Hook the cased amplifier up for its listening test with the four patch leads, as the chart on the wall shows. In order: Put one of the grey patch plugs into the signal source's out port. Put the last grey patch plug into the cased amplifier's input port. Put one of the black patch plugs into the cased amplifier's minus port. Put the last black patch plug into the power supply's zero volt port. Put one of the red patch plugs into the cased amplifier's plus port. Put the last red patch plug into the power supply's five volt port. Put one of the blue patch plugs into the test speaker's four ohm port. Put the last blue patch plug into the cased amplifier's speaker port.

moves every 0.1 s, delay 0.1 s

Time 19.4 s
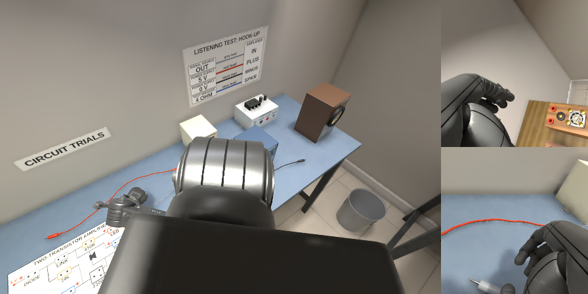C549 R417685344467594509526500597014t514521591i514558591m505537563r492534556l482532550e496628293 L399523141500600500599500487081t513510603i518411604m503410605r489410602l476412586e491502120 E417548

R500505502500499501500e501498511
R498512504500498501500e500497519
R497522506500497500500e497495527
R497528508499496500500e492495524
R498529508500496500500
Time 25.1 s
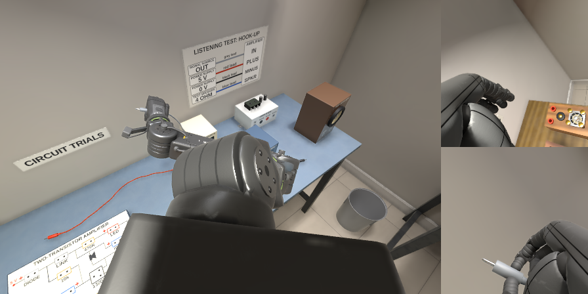C549 R445602386449561561516437576002t514528590i515547591m505538553r491535547l482535542e537605325 L399523141500600500599500487081t513510603i518411604m503410605r489410602l476412586e491502120 E417548

R547458532512506500500
R548458533512506500500e524484495
R548458533512507500500e522485495
R548460533512507500500e520486495
R549462533511507500500e517487495
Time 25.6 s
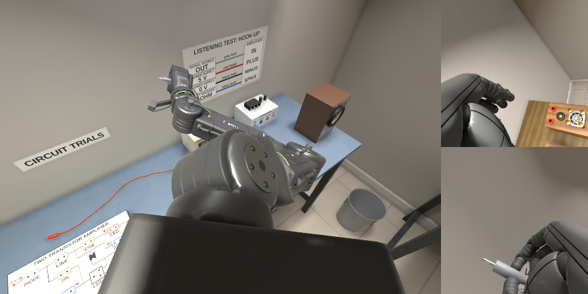C549 R462586398454550573521426564002t514528590i515547591m505538553r491535547l482535542e546599323 L399523141500600500599500487081t513510603i518411604m503410605r489410602l476412586e491502120 E417548

R550464533510508499500e511495492
R552468533509508499500e505501491
R554472534508509499500e504501493
R556477534507510499500e506497496
R557479535506511498500e505495499
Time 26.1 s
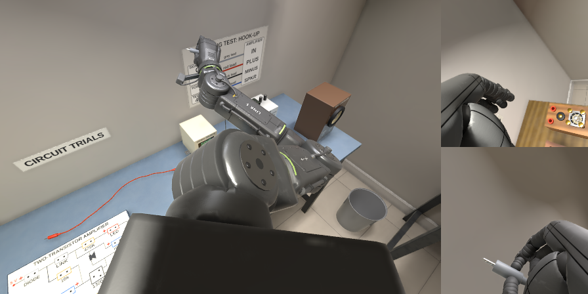C549 R486570414464539585526417549002t514528590i515547591m505538553r491535547l482535542e552596320 L399523141500600500599500487081t513510603i518411604m503410605r489410602l476412586e491502120 E417548

R558481535506511498500e498502501
R558482536506511498500e495503503
R559483535505511498500
R559484534504511497500
R559485533504511497500
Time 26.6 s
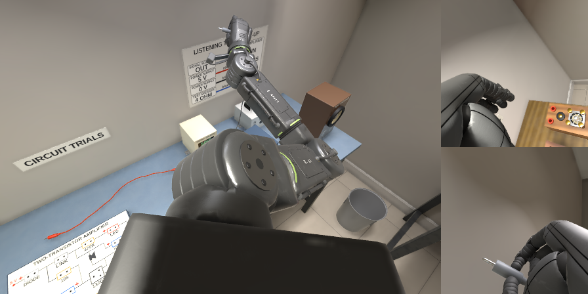C549 R509563428477533591530413539002t514528590i515547591m505538553r491535547l482535542e552595321 L399523141500600500599500487081t513510603i518411604m503410605r489410602l476412586e491502120 E417548

R561487532503511497500e499490512
R562489530502510497500e500488512
R563491529502510497500e500486513
R563492528501510496500e497486515
R562494528501509496500e493487518
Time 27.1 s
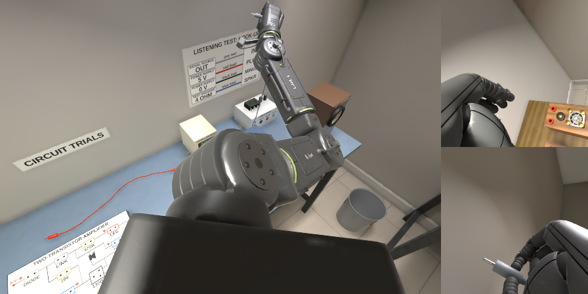C549 R535557442492530595531410531002t514528590i515547591m505538553r491535547l482535542e552590325 L399523141500600500599500487081t513510603i518411604m503410605r489410602l476412586e491502120 E417548

R559497527500509496500
R556501526500508497500
R551505525500507498500
R547509525500506499500
R543514523500505499500
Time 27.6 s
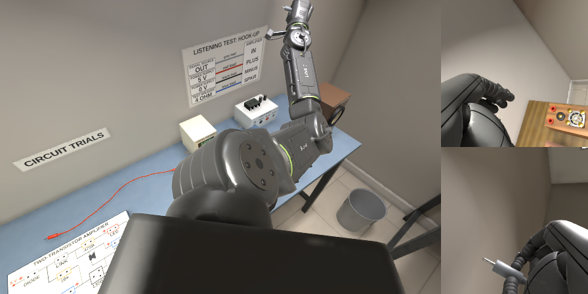C549 R563556454505529595530408527002t514528590i515547591m505538553r491535547l482535542e543585337 L399523141500600500599500487081t513510603i518411604m503410605r489410602l476412586e491502120 E417548

R533518520499504500500
R522521514
R509519505499502501500
R498517494500502500500
R487514482
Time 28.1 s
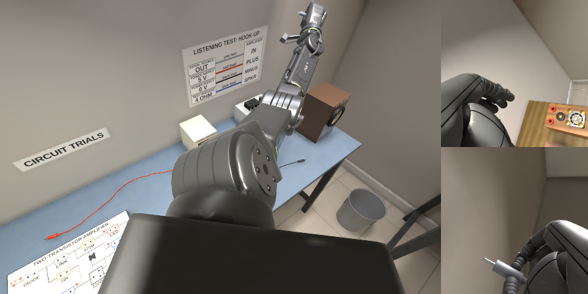C549 R575564460509530595531408526002t514528590i515547591m505538553r491535547l482535542e533581346 L399523141500600500599500487081t513510603i518411604m503410605r489410602l476412586e491502120 E417548

R474513473
R463514468
R455517467500499501500
R452522470499498501500
R451527477498497502500e505528468
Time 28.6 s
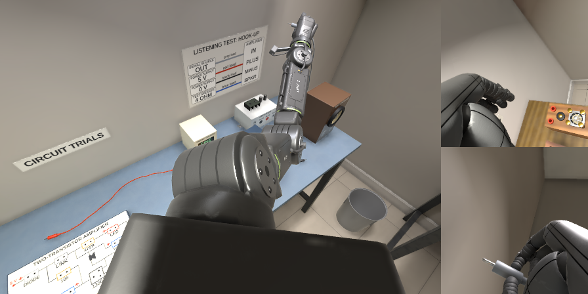C549 R565569451511530595531408525002t514528590i515547591m505538553r491535547l482535542e537596334 L399523141500600500599500487081t513510603i518411604m503410605r489410602l476412586e491502120 E417548

R450532485497496502500t502507498r500501500
R450536494496496502500
R452537500495496503500
R457535503495496503500
R465529503496497502500
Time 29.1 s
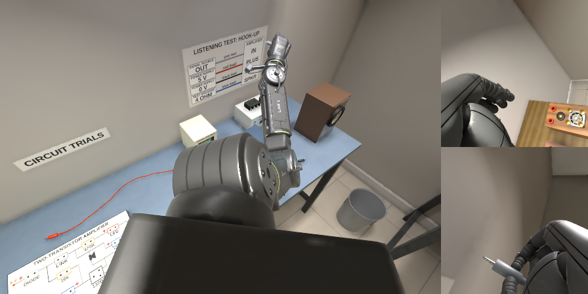C549 R543584445506535593533411532002t515528591i515547591m505538552r491536547l482535542e532609325 L399523141500600500599500487081t513510603i518411604m503410605r489410602l476412586e491502120 E417548

R475521502497497501500
R484514501498498501500
hold
hold
hold
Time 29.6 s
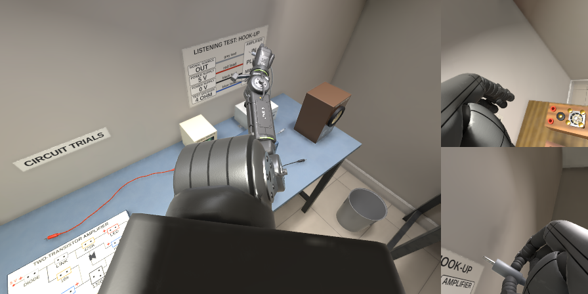C549 R534592446503539592534413535002t515528591i515547591m505538553r491536547l482535542e527611325 L399523141500600500599500487081t513510603i518411604m503410605r489410602l476412586e491502120 E417548

hold
R500499500
hold
hold
hold
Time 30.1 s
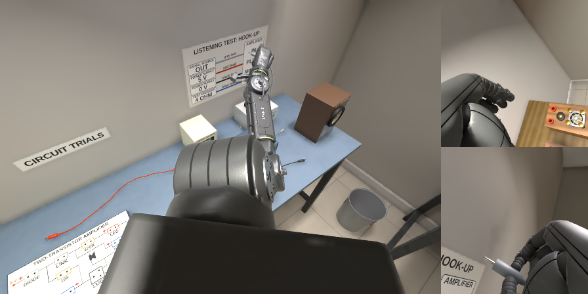C549 R534592446503539592534413536002t515528591i515547591m505538553r491536547l482535542e527611325 L399523141500600500599500487081t513510603i518411604m503410605r489410602l476412586e491502120 E417548

hold
R497504500499500500500
R493511501498499501500
R488521503495499501500
R482529505493499502500e494501502
R476539508491498503500e490501504
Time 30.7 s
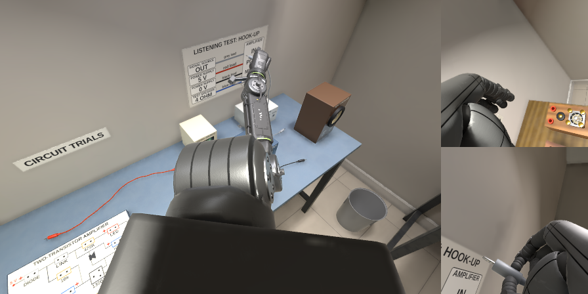C549 R532596447502542591534414539002t515528591i515547591m505538553r491536547l482535542e525612325 L399523141500600500599500487081t513510603i518411604m503410605r489410602l476412586e491502120 E417548

R470548509489498504500t500507497e485501506
R467554510487497504500
R466557509486497504500
R467558506485495505500
R468559502484494505500
